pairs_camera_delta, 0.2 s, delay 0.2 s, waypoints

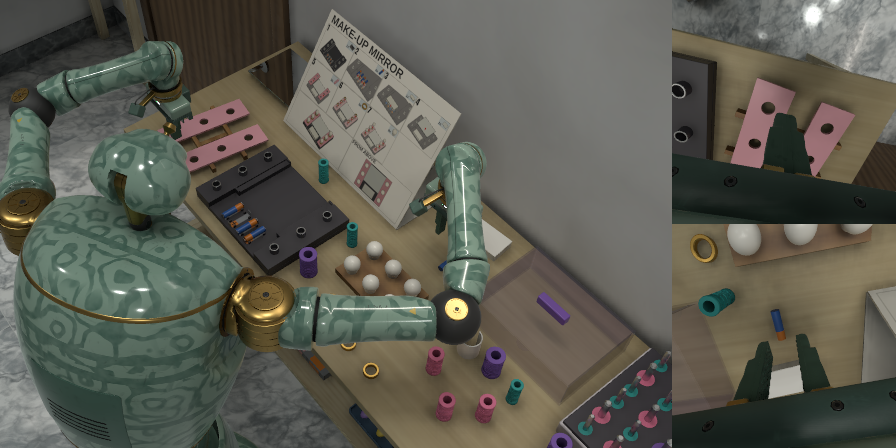R 224 19 1665, -1 61 79, -66 -60 45, 26. L -357 -203 1836, -1 61 79, -62 -63 48, 0. Base. Camera 1438, 0 -61 -79

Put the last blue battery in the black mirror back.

R: position x=+13 y=+2 z=+0 rotation rx=+0.0 ry=+0.3 rz=-0.3 | L: position x=-1 y=+0 z=+0 rotation rx=-0.5 ry=-0.4 rz=+0.5 grip=+1 | base forward=+0 left=+0 turn_left=+0.0
